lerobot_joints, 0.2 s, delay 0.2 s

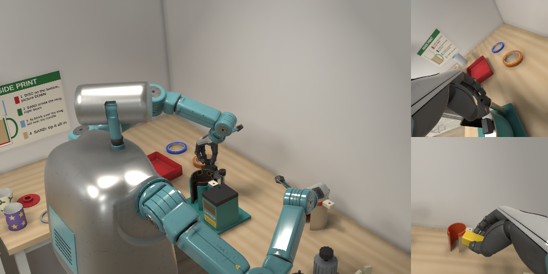R joints 25 61 -9 115 61 -53 55, 537 -302 241, 29 58 -76, 95 -25 17, 19, tips 15 29 124, 21 62 125, 4 63 125. L joints 107 16 -116 75 94 -106 160, 518 202 163, -1 0 -100, 26 -97 0, 22, tips 13 -27 124, 24 -64 125, 6 -64 125. Torso joints 323. Base. Camera -464 -1164 1172, 51 72 -47, 80 -60 -5
{"right_j1.pos": 25.4, "right_j2.pos": 60.6, "right_j3.pos": -8.8, "right_j4.pos": 115.4, "right_j5.pos": 60.8, "right_j6.pos": -52.7, "right_j7.pos": 55.1, "right_grip.pos": 20, "right_thumb_x.pos": 15.5, "right_thumb_y.pos": 28.6, "right_thumb_z.pos": 124.4, "right_index_x.pos": 20.9, "right_index_y.pos": 62.5, "right_index_z.pos": 125.3, "right_middle_x.pos": 3.6, "right_middle_y.pos": 62.5, "right_middle_z.pos": 125.4, "left_j1.pos": 106.6, "left_j2.pos": 15.9, "left_j3.pos": -115.6, "left_j4.pos": 75.2, "left_j5.pos": 93.7, "left_j6.pos": -105.9, "left_j7.pos": 159.7, "left_grip.pos": 22, "left_thumb_x.pos": 12.8, "left_thumb_y.pos": -27.1, "left_thumb_z.pos": 124.2, "left_index_x.pos": 24.3, "left_index_y.pos": -63.7, "left_index_z.pos": 125.4, "left_middle_x.pos": 6.5, "left_middle_y.pos": -63.5, "left_middle_z.pos": 125.0, "t1.pos": 323.2, "forward.pos": 0.0, "left.pos": 0.0, "turn_left.pos": 0.0}

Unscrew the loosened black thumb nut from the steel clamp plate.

{"right_j1.pos": 25.1, "right_j2.pos": 60.5, "right_j3.pos": -8.7, "right_j4.pos": 115.5, "right_j5.pos": 60.7, "right_j6.pos": -52.5, "right_j7.pos": 55.0, "right_grip.pos": 4, "right_thumb_x.pos": 16.8, "right_thumb_y.pos": 45.4, "right_thumb_z.pos": 119.5, "right_index_x.pos": 20.1, "right_index_y.pos": 53.4, "right_index_z.pos": 122.1, "right_middle_x.pos": 4.7, "right_middle_y.pos": 56.3, "right_middle_z.pos": 123.2, "left_j1.pos": 109.4, "left_j2.pos": 19.1, "left_j3.pos": -118.0, "left_j4.pos": 86.1, "left_j5.pos": 86.3, "left_j6.pos": -100.0, "left_j7.pos": 150.5, "left_grip.pos": 30, "left_thumb_x.pos": 13.4, "left_thumb_y.pos": -22.5, "left_thumb_z.pos": 124.3, "left_index_x.pos": 25.1, "left_index_y.pos": -67.8, "left_index_z.pos": 125.5, "left_middle_x.pos": 7.1, "left_middle_y.pos": -67.6, "left_middle_z.pos": 124.8, "t1.pos": 325.1, "forward.pos": 0.0, "left.pos": -0.1, "turn_left.pos": 0.0}
